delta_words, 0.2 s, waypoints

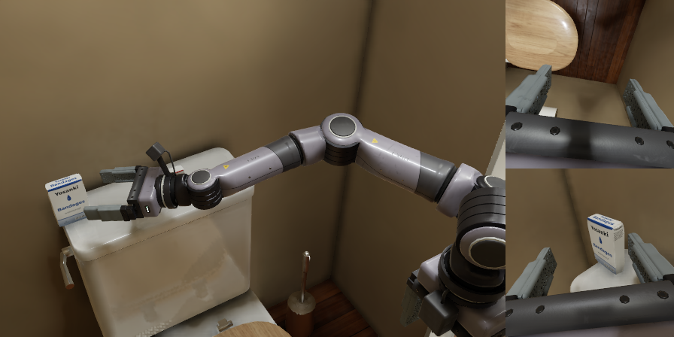R -296 734 771, -99 13 8, 8 0 100, 94. L 227 589 353, 0 100 0, 49 0 -87, 94. Camera 835, 0 65 76, 100 0 0

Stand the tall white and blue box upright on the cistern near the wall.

R left 3 down 1 away 6 close 39 L right 0
